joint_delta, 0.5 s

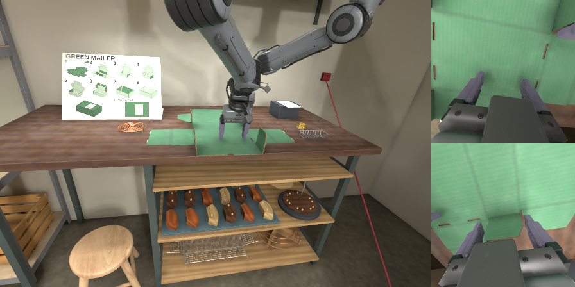R joints 14 0 -37 58 -23 -68 -32, 401 -34 46, 0 0 -100, 100 0 0, 88. L joints -21 -1 -35 81 30 -47 5, 250 52 23, 25 -1 -97, -2 -100 0, 80. Torso joints 713. Base. Camera -468 256 336, 89 -17 -43, -16 -98 6

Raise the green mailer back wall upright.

R476511499545495481509500 L508490509468488520514500
